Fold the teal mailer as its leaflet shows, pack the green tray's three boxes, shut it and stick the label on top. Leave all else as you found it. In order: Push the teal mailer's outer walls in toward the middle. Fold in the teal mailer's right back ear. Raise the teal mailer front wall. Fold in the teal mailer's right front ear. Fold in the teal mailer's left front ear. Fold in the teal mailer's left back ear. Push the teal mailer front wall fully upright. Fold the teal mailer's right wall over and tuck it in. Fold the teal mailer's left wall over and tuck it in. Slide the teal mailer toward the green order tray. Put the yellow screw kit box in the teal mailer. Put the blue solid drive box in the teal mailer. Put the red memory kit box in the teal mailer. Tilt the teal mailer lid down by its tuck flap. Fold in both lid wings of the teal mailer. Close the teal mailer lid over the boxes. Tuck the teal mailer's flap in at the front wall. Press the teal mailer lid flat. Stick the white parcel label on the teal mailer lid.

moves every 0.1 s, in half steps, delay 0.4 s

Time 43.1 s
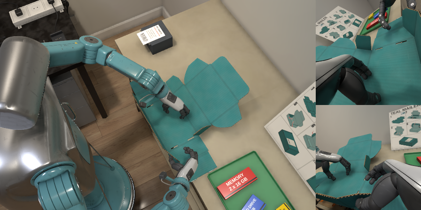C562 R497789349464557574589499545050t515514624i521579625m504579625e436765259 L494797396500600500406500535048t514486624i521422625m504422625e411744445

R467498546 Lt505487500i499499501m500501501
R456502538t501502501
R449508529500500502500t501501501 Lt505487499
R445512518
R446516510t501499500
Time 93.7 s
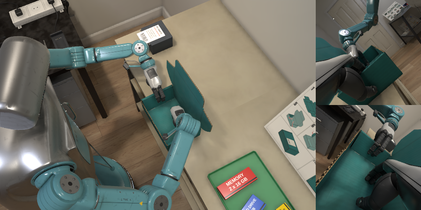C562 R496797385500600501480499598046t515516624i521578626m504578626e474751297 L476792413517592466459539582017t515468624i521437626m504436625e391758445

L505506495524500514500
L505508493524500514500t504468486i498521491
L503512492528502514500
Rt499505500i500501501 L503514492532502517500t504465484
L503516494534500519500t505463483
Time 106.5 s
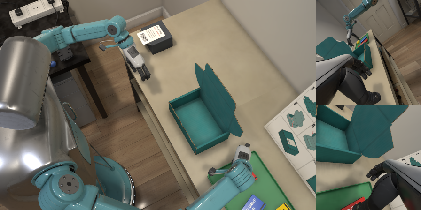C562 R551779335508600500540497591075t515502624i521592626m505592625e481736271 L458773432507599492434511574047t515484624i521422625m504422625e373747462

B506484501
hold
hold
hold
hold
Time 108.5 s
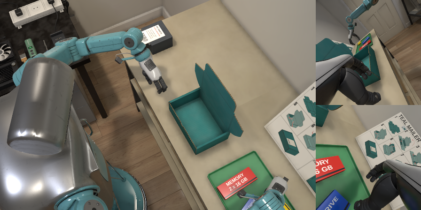C562 R578783306510599492567499574062t515509624i521586626m504587625e497736254 L474773416507599492433511574047t515484624i521422625m504422625e389747447

R507502491
hold
R500500500
R500504500
R500524500
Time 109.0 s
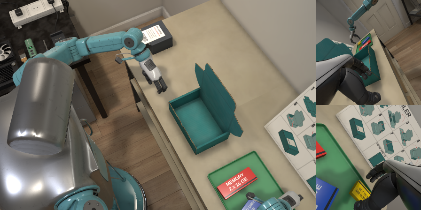C562 R585786295509599486584500554063t515508624i521586626m504586625e498736256 L474773416507599492433510574047t515484624i521422625m504422625e389747447

R498544500
R498542500
R500526500
R500512500
R500504500
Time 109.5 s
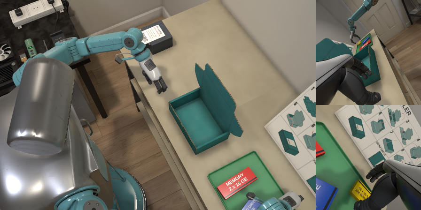C562 R586788295509599485584500554063t515508624i521586626m504586625e497737256 L474773416507599492433510574047t515484624i521422625m504422625e389747447

hold
hold
hold
hold
R500498500
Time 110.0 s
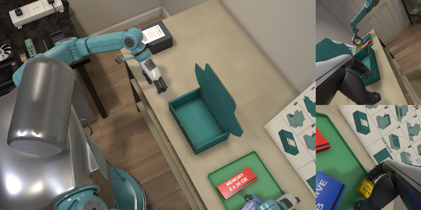C562 R586795295509598485584500554063t515508624i521586626m504586625e497739258 L474773416507599492433510574047t515484624i521422625m504422625e389747447

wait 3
R498502500t500505500i500496500m500495500
R496504497t500511500i500490500m500489500
R498506498t500512500i500489500m500488500
R498508498t500506500i500493500m500494500
R500508500t501509499i500494499m500497500
Rt502524495i500486497m500493498
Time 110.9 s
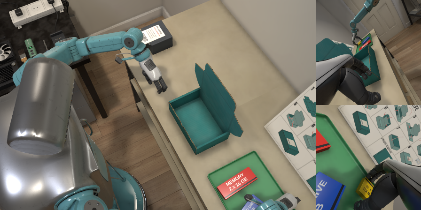C562 R585794295509598485584500554062t515508624i521585626m504585625e497739258 L474773416507599492433510574047t515484624i521422625m504422625e389747447

Rt503537487i499477493m500487496
Rt503536488
Rt503534489i499477494m500485496
R500496500t502530491i500480495m501486497
R500480500t502525493i500482496m501488497
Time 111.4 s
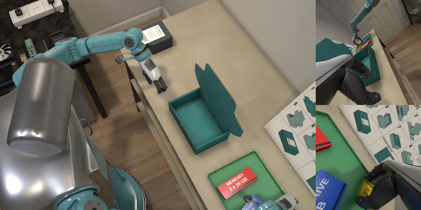C562 R585796295509598485584500554041t515519624i521574625m504576625e497739258 L474773416507599492433511574047t515484624i521422625m504422625e389747447

R495458503t501521495i500486497m501491498
R475436519500502500500t500516496i500489498m500493498
R450426537t500513498i500491499m500494499
R434428549500504500500t500511498i500493499
R430438555500504500500
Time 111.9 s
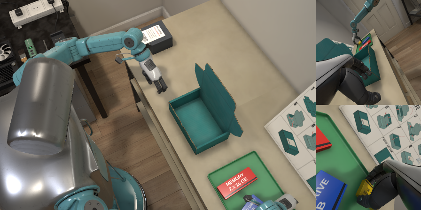C562 R585794295509598485584500554039t516520624i520574625m504575625e497739257 L474773416507599492433510574047t515484624i521422625m504422625e389747447

R422456562500504502500t500513498e495498489
R418472567500504502500t500514497i500492498
R415484569500504502500t500515497m500493498
R413494570500504502500
R415500573500504500500t500517497i500490499
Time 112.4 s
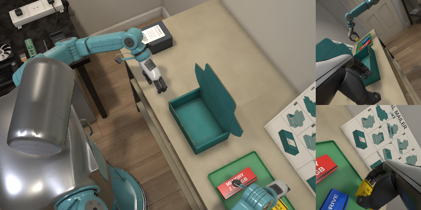C562 R572777304510598485585499552040t515519624i521574625m504575626e494738250 L474773416507599492433511574047t515484624i521422625m504422625e389747447

R419500575500504500500t500519496i500489498m501492498
R424500580
R431500587500502502500
R438500592500504502500t501518496i500490498
R444500595500504500500
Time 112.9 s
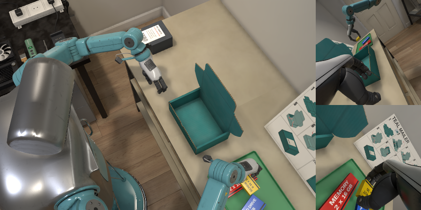C562 R550773322509598485587500549040t515519624i521574625m504575626e493742253 L474773416507599492433510574047t515484624i521422625m504422625e389747447

R450500598500504500500e503508593
R453500600e500500597
R457500603500502500500
R461500602500504500500
R474502593
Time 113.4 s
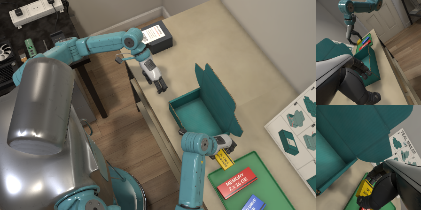C562 R532773345508598484589500546040t515519624i521573625m505575626e493748273 L474773416507599492433510574047t515484624i521422625m504422625e389746447

R491506579500502500500
R499506546
R500502516t501517497i499491498
hold
hold
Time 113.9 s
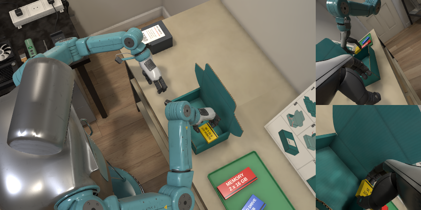C562 R521773371507598484590501543040t515519624i521573625m505575626e491747299 L474773416507599492433510574047t515484624i521422625m504422625e389747447

R500538500
R500576500
R500592498e482528483
R500584498e484522488
R500564498e487518492
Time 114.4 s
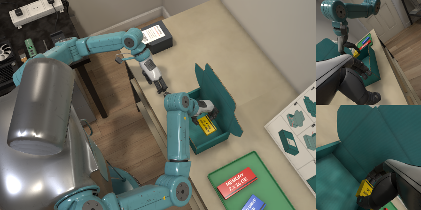C562 R521774377507598484590501543040t515519624i521573625m505575626e490746304 L474773416507599492433510574047t515484624i521422625m504422625e389747447

R500540500e491512495
R500518500
hold
hold
Rt502513498i500493499m500494498
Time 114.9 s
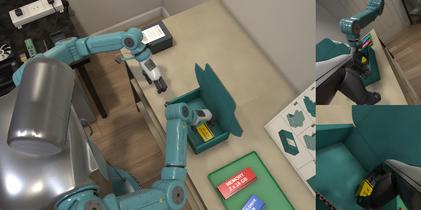C562 R521794377507598484590501543040t515519624i521573625m505575626e485752302 L474773416507599492433510574047t515484624i521422625m504422625e389747447

R500498500t500505500i500498500m500498500
Rt500499500i500501500m500501500
R500496500t500499500i500501500m500501500
R500490500t500498500i500502500m500502500
R500482500t500498500i500502500m500503500
R500462500t500495500i500506500m500506500
R500442500t500490500i500511500m500510500
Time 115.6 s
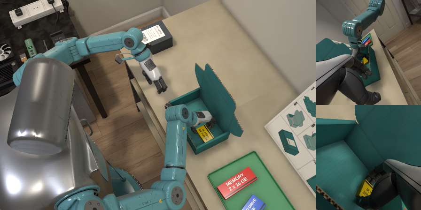C562 R521796377507598484590501543043t515517625i521574625m504575626e485753302 L474773416507599492433510574047t515484624i521422625m504422625e389747447

R500426500t500486500i500516500m500514500
R501422494500502500500t500483500i500518500m500517500
R506434460504514501500
R513450421508528503500e520500448
R519472398510534503500
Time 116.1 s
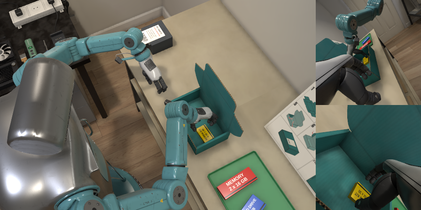C562 R521786377507598484590500543058t515510625i521583625m504584626e487751302 L474773416507599492433511574047t515484624i521422625m504422625e389747447

R524490392510536503500
R524502392510536501500
R526506393510536501500
R529506393508536501500
R535504396508536501500e492504426
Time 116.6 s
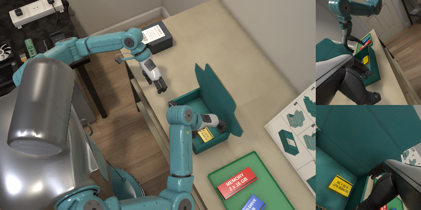C562 R524772361503599489597499525088t515495625i521598625m504598626e491749293 L474773416507599492433511574047t515484624i521422625m504422625e389747447

R542500403510538499500e496498433
R547494410510538497500e494494443
R552492417508536497500
R556490421508534497500
R557494423508536497500
